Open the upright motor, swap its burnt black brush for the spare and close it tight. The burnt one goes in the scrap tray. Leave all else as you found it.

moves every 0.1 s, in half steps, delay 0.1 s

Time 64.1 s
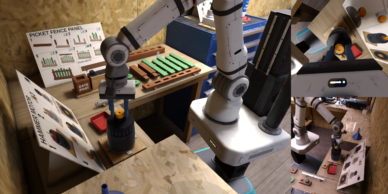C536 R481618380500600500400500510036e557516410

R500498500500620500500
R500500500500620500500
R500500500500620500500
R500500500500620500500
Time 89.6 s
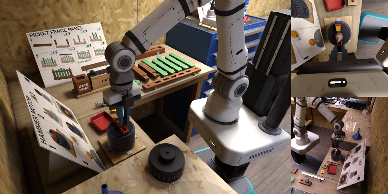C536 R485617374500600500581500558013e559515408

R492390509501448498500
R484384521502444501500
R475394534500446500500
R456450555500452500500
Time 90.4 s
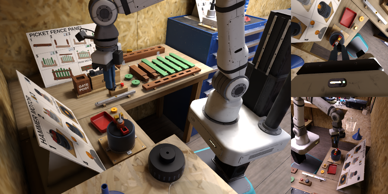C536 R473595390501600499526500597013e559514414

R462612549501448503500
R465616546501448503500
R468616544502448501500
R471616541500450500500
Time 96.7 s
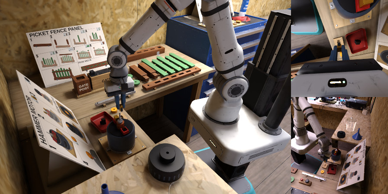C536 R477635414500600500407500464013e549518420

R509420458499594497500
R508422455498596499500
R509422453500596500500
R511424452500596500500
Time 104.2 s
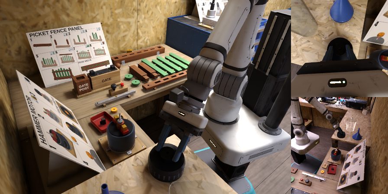C536 R516609331462580453422500563041e587509418

hold
hold
R500486500
R500472500
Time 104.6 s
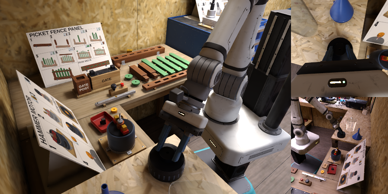C536 R516609331462580453422500563041e587509418

R502468501
R502472501
R500484500
hold
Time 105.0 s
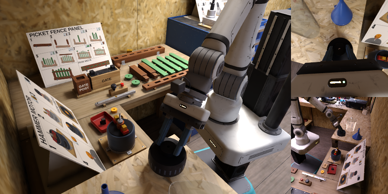C536 R516603331462580453422500563041e589509421

hold
R485486519498506499500
R468474541498512499500
R447474568500520500500
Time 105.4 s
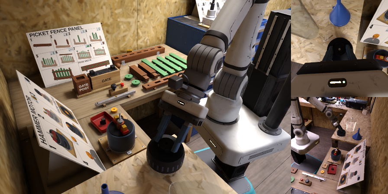C536 R514601334461579454424501565041e590509422

R430482590502528501500
R420490603502534501500
R417496606500534500500
R416502608500534500500
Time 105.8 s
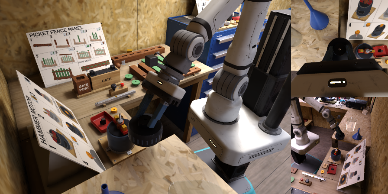C536 R502598350453580461437500577041e593509425

R419506607502534501500
R426510600502532501500
R436516585502526501500
R460530553502516501500
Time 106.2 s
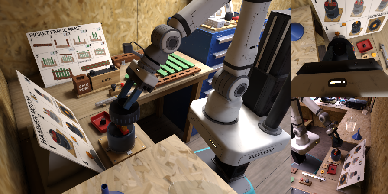C536 R483599374445580474459501591041e591509423

R483542522502508501500
R496550507
R501552503
R502552501
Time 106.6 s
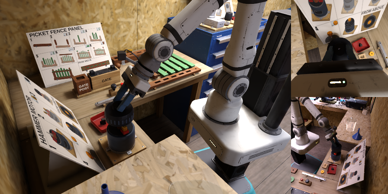C536 R479608379444580478464500593041e585509420

R503550499
R500544500
R500538500
R500522500
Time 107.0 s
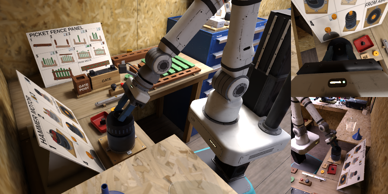C536 R479619379444580478464500593041e578510418

hold
hold
R500504500500500500515
hold
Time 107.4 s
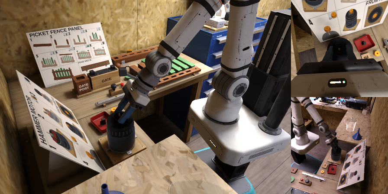C536 R479620379443579478464500593041e576510417

hold
hold
hold
hold
R509478504
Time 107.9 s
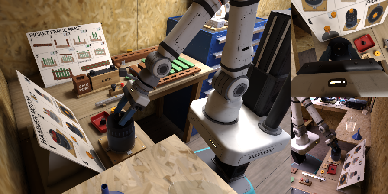C536 R479621379443579478464500593056e575510417

R516456513501500498490
R513450542507500497500
R500466572517498492500
R485502595527488484500
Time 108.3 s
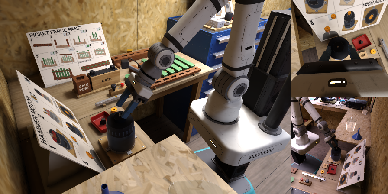C536 R482614383444580480464498593052e583509420

R471536605536478478500
R463560605538470472500
R464570601533466469500
R465574597527462467500
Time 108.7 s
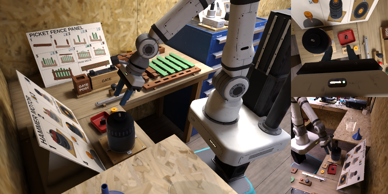C536 R477619404459591492449484584046e574510420

R465578589522458467500
R467582582518454466500
R472582570512454467500
R481570550506458473500
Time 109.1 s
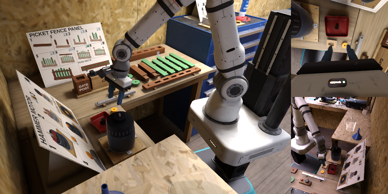C536 R469635423484599499422488562046e550518423

R491552528503466481500
R498526513502482489500
R499508504501494496500
hold
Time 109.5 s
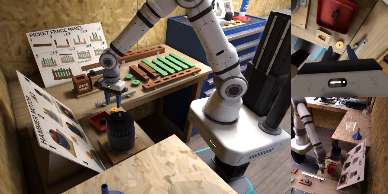C536 R467647431500600500409500541046e535525426

hold
R500520500502500501492
R500538500
R501544498
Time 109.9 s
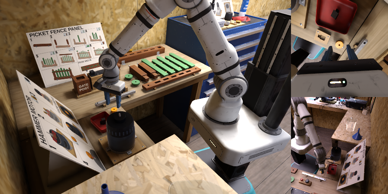C536 R467648431500600500408500540046e534526426

R500534500
R500518500
R500506500
hold
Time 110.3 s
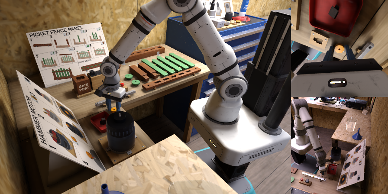C536 R467656431500600500408500540038e530529427

R502500501500500500462
hold
hold
hold
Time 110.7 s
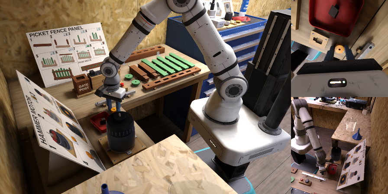C536 R467656431500600500408500540030e530529427

hold
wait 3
R498470499
R499438497
R505408489500490500500
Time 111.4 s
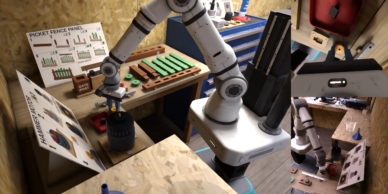C536 R467654431500600500408500540028e531528427

R507390478500474500500
R509382461500450500500
R515388445500428500500
R520402422498416499500
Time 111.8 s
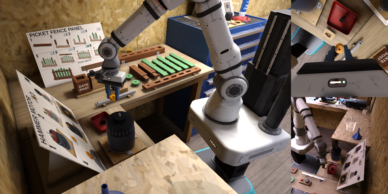C536 R468631426500600500402499521028e545520424

R526418407498410499500
R528436393500406500500
R532454384500404500500
R532476380498402499500
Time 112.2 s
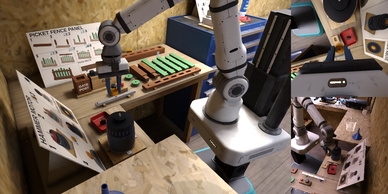C536 R473613407499600501410500456028e557515418

R530492386498406499500
R524508410498422499500
R517518439498442499500
R507516471498468499500
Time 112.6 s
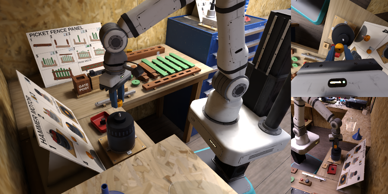C536 R480610384500600501457500410028e560514412

hold
R501500498
hold
R500500500
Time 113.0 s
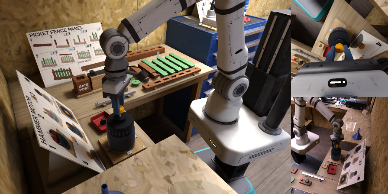C536 R481612380500600500470500404028e559515411

hold
R501504503
R500510500
R500512500
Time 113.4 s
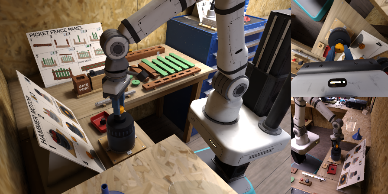C536 R481613380500600500470500405028e559515411

R500510500
R500510500
R500512500
R500510500
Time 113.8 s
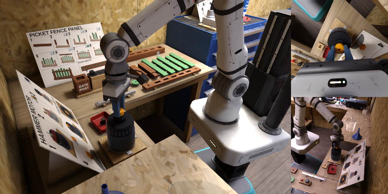C536 R481615380500600500470500405028e558515410

hold
hold
hold
R500506500
R500510500500508500500
